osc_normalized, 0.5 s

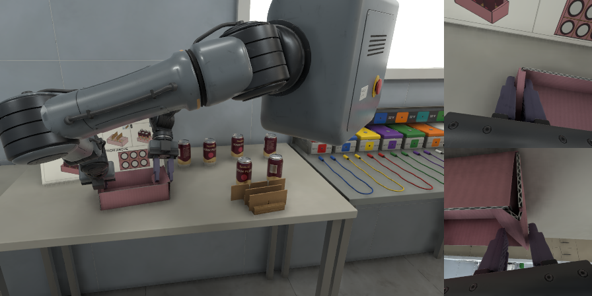R 456 81 57, -49 46 -74, -54 -83 -17, 33. L 613 210 36, 58 -38 -72, -55 -84 0, 13. Base. Camera -229 675 511, 56 -74 -36, -79 -61 2

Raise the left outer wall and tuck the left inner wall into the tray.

[-0.013, 0.014, -0.069, -0.070, 0.304, 0.017, 0.37, 0.000, 0.000, 0.000, 0.000, 0.000, 0.000, 0.99, 0.000, 0.000, 0.000]
